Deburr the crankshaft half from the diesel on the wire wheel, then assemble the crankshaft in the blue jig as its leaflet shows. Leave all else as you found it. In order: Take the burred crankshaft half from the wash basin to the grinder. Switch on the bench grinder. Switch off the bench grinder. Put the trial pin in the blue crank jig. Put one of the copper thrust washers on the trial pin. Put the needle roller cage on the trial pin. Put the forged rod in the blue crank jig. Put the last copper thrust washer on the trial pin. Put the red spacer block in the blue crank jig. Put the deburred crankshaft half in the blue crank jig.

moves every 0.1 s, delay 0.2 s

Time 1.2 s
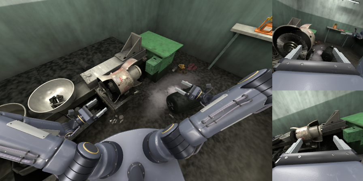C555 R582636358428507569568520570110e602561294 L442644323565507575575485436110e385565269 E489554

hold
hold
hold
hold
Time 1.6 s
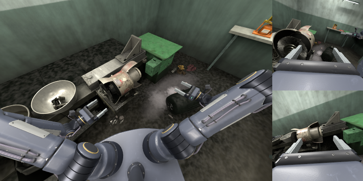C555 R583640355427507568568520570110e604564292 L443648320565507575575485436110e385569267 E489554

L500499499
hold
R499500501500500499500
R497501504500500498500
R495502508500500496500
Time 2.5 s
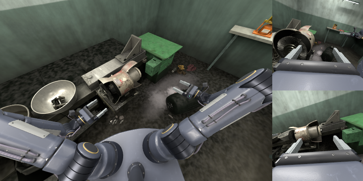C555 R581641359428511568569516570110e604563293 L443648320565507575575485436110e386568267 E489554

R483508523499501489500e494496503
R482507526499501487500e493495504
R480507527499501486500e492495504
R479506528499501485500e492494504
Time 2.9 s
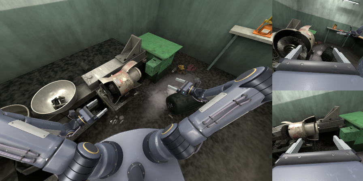C554 R573639370431521569572509569110e599557296 L440642324566507575575485435110e382563271 E489554

R477505528499501484500e492495503
R476503527499502483500e491494503
R475500526499502482500e490493503
R475498523499502482500e490493503
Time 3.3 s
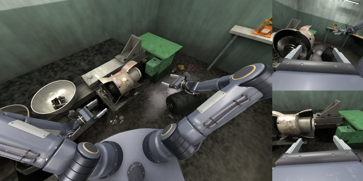C554 R563642383439538570573493568110e596555298 L440642324566507575575485435110e382563271 E489554

R473495521499502481500e490493503
R474493517499502481500e490494503
R474490514499502481500e490493502
R475487510499503481500e489494502
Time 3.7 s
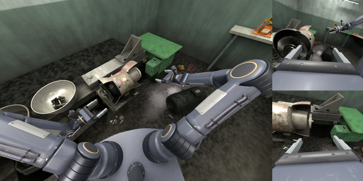C554 R552641393453553570571475566110e592553299 L440642324566507575575485435110e382563271 E489554

R476484507498504483500e489494502
R478483504495508486500e490495504
R481485501492513492500e491497507
R481488495489515497500e491499508
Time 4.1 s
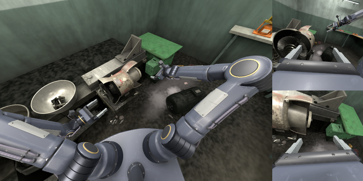C554 R539636397470565570564460565110e586551300 L438643322565507576576485436110e381563268 E489554

R479491486486515499500e491500508
R475491477483513500500e491500508
R474492470482510499500e491499508
R473492464481508499500e490499508
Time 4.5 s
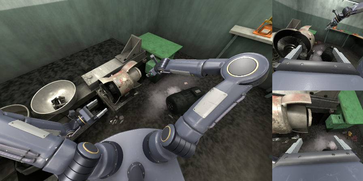C555 R537637392486576564574465558110e587555300 L443648319565507575575485436110e386568267 E489554

R473493459481506499500e491500507
R475491456481504498500e492500506
R477490455481501498500e492500506
R479489457482500498500e492500506
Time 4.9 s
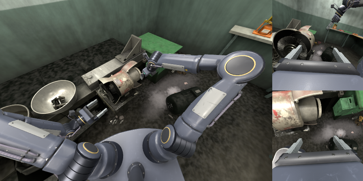C555 R524634376494592540581481556110e583554303 L443648319565507575575485436110e386568267 E489554

R482488458483499498500e493500506
R486488461485498497500e494500505
R489488466488497497500e495500504
R491489471490497498500
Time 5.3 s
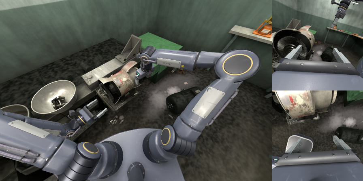C555 R516629359497599516580493559110e580554305 L443648319565507575575485436110e386568267 E489554

R494491477492498498500
R496494483493499499500
R498496489496499499500
hold
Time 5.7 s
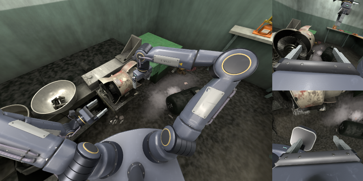C555 R512625347500600502578499563110e578553306 L443648320565507575575485436110e386568267 E489554

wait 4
R501499499
hold
hold
hold
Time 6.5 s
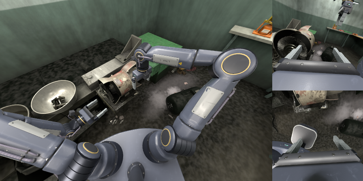C555 R512624346500600500577500563110e578553306 L443648320565507575575485436110e386568267 E489554

E506498
E527489
E558475
E586463
E599457
E590461
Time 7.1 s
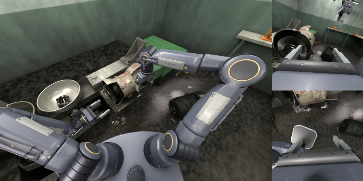C554 R518625345500600500580500559110e582554302 L448648322569507572572485432110e388569272 E494552

E563473
hold
hold
hold
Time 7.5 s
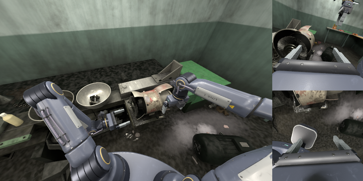C544 R558625328500600500597500526110e602553264 L484648332591507542542485411110e410568308 E515543

hold
hold
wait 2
B502505506
B505514516
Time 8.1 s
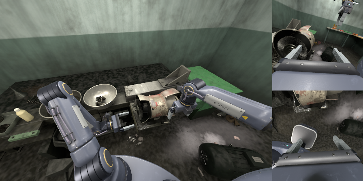C542 R563623327500600500598500519110e603552261 L491646337593507535536485408110e415567318 E518542

B508525529
B511535542
B514545553
B516554563
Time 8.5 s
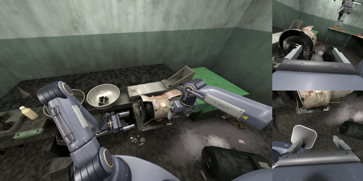C542 R561623328500600500598500518110e599552262 L489647339594507534535485408110e412567321 E518542

B517560569
B518564575
B518566578
B518567579
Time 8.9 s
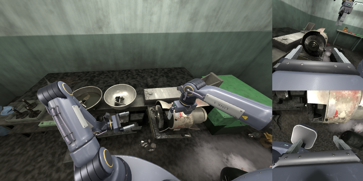C543 R559628329500600500598500521110e599557263 L486651337593507537538485409110e411572316 E518542

B517569581
B518566576
B518559565
B516552560
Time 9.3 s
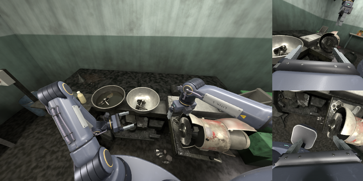C541 R552619333500600501598500520110e590549270 L479642342593508537537486408110e402564323 E518542

B512542550
B509531538
B507522527
B504510514
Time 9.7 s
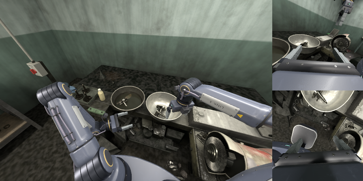C542 R557626332501600500598499520110e595555269 L484650342593507536536485408110e408571322 E518542

hold
hold
hold
hold
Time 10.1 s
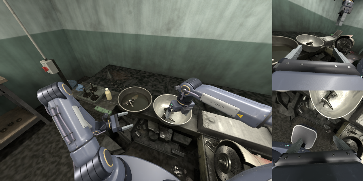C542 R560626328500600500598500518110e598555264 L487649338594507534535485408110e411571320 E518542

hold
hold
hold
L498501499
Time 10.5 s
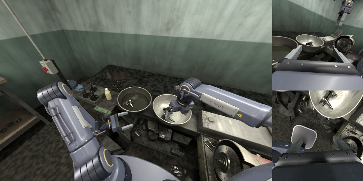C542 R559625327500600500598500518110e597554263 L487648337594507534535485408110e410570319 E518542

hold
hold
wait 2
L498504512500499505460
L496506524500497510460
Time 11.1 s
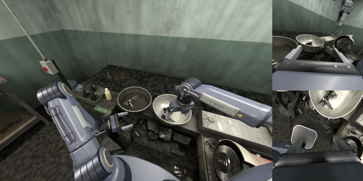C542 R560625327500600500598500518110e597554263 L487648337594507534535485408110e410570319 E518542

L495508535501495514460
L494510540501494516500
L494511544500493518460
L493510546500493519460
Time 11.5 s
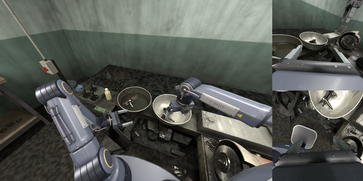C542 R560625327500600500598500518110e597554263 L486650345591518538540490409108e413565317 E518542

L492510545501493519463
L491510545501493519500
L492509545501493519500
L492508545501493519500
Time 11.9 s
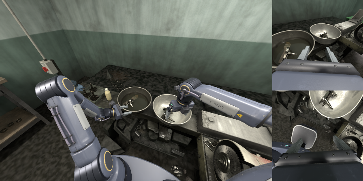C542 R560625327500600500598500518110e597554263 L484654363579540545549502413050e420559315 E518542

L491509545501493519500
L490511544500493518500
L490514545501493518500
L490519545501494519500
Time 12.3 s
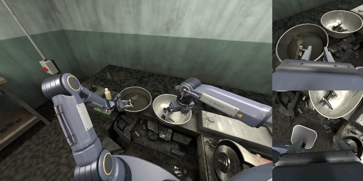C542 R559625327500600500598500518110e597554263 L481658382561559553554517418042e426557317 E518542

L490524545501494519500
L490526542501494517500
L492522534500495514500
L494517526500496511500
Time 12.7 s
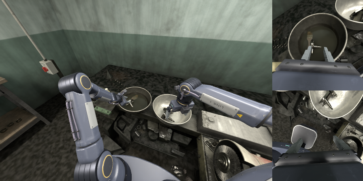C542 R559625327500600500598500518110e597554263 L478666400539572558555532423042e434561325 E518542

L495509514500498506500
hold
hold
hold
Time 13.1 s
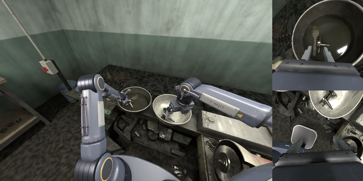C542 R559625327500600500598500518110e597554263 L476673410524577559554540426042e445566332 E518542

hold
hold
L497501501
hold
L497501502
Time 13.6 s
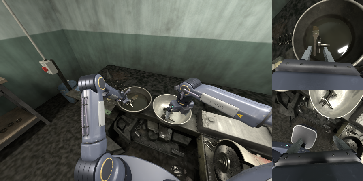C542 R559625327500600500598500518110e597554263 L476673410524577560554541426042e445566332 E518542

hold
hold
hold
L500509506
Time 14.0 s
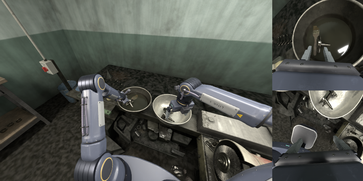C542 R559625327500600500598500518110e597554263 L475673410524577560554541426042e444567332 E518542

L502519511
L504526514
L504526515
L503526515
L503525514
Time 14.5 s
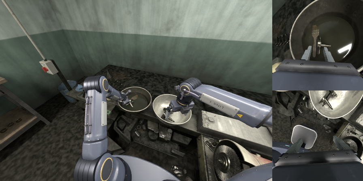C542 R559625327500600500598500518110e597554263 L477679413524577559554541426042e448572336 E518542

L503523513
L503520512
L502517511
L502515510
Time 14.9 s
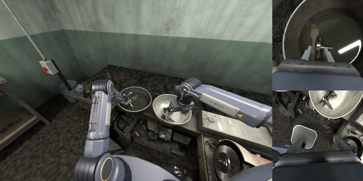C542 R559625327500600500598500518110e597554263 L478689418524577559553541426042e452581342 E518542

L502513510
L502513509
L500508506
hold
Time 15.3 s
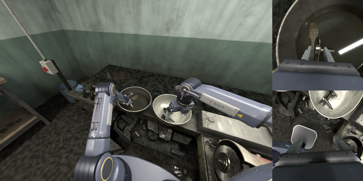C542 R559625327500600500598500518110e597554263 L480696422524577559554541426042e452588345 E518542

hold
L499500501500500499460
L499500502500500499460
L498500502500500500460
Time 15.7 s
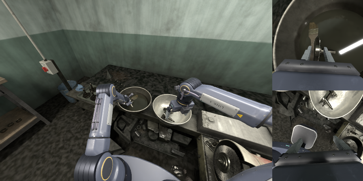C542 R559625327500600500598500518110e597554263 L480698423524577559554541426042e452591346 E518542

hold
L499501501500500500468
hold
hold
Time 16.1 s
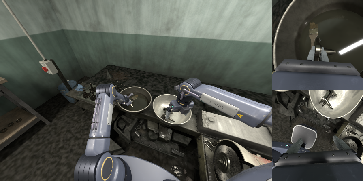C542 R559625327500600500598500518110e597554263 L480698423524577560554541426016e452591346 E518542

hold
hold
hold
L499491503
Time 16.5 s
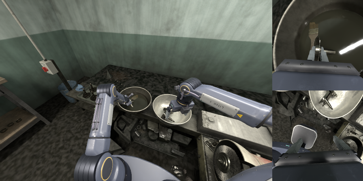C542 R559625327500600500598500518110e597554263 L480698423524577560554541426016e453590346 E518542

L500482503
L501470502499500497500
L503463499498500496500
L503455494497499493500e459483485
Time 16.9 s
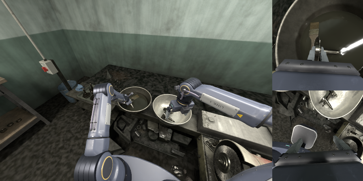C542 R559625327500600500598500518110e597554262 L481694423524577559554540426016e449589344 E518542

L507451490496499491500e471481484
L508448488495499490500e476480483
L508452488494499490500
L511453485492498488500
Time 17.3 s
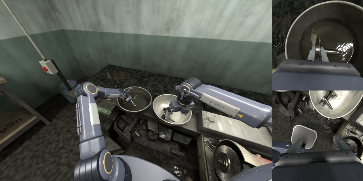C542 R560624327500600500598500518110e597554262 L483678419530579554558529424016e428586339 E518542

L513459480491497487500
L515467477490496486500
L516479474490497485500
L517490473489497484500
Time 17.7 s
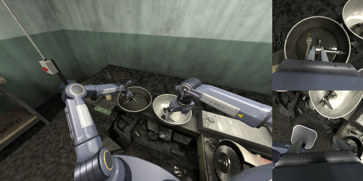C542 R560624327500600500598500518110e597554262 L488661412541579545564510424016e417582332 E518542

L517499472488497484500
L517503472488496484500
L517503472488496484500
L517503471488496484500
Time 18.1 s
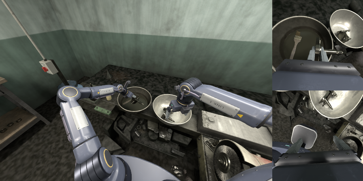C542 R559625327500600500598500518110e597554263 L495658401555576534567484427016e410584329 E518542

L516502471488497484500e490519501
L516502472488497484500e488525501
L515502472488497484500e489526501
L516502472488496484500e492525501
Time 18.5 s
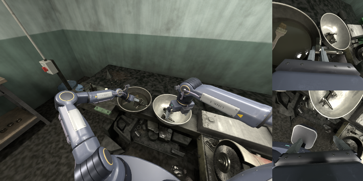C542 R559625327500600500598500518110e597554263 L502660390569568526564458436016e404592328 E518542

L515502473488497484500e493529501
L516503471488497483500
R498500500 L515502473488497483500
L515502472488497483500e498532500
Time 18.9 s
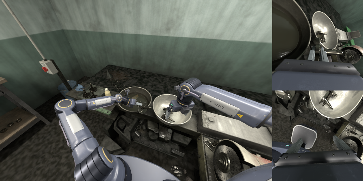C542 R559625327500600500598500518110e597554263 L509662379581555519556436448016e397606327 E518542

Re505500490 L514501473488497484500e498535499
L514502472487497484500
L514501473487497484500
L515502473488497483500
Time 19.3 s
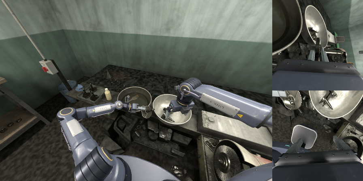C542 R559625327500600500598500518110e597554263 L516663367590540516543418462016e393622324 E518542

L514502473488497483500
L514502473488497483500
L514501474488497484500
L514502474488497484500
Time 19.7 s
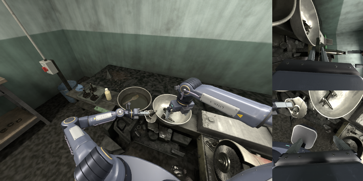C542 R559625327500600500598500518110e597554263 L523665357596522515525405479016e392640319 E518542

L512502476489498485500
L509501480491498487500
L507500485493499490500
L503499492496499493500
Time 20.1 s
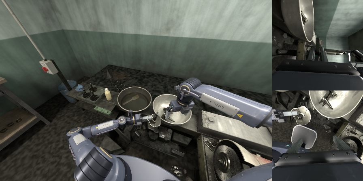C542 R559625327500600500598500518110e597554263 L529666347598506517507400495016e395659311 E518542

hold
hold
hold
hold
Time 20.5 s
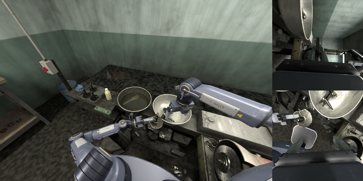C542 R559625327500600500598500518110e597554263 L530666344598501519501400500016e397667305 E518542

hold
L499498499
hold
hold
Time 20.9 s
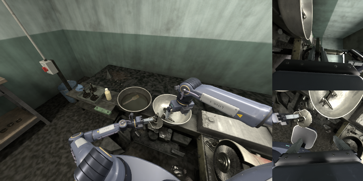C542 R559625327500600500598500518110e597554263 L530666344598501518501400500016e397667305 E518542

hold
R487504506500500500460
R476508512500499500460
R466512518500498500460
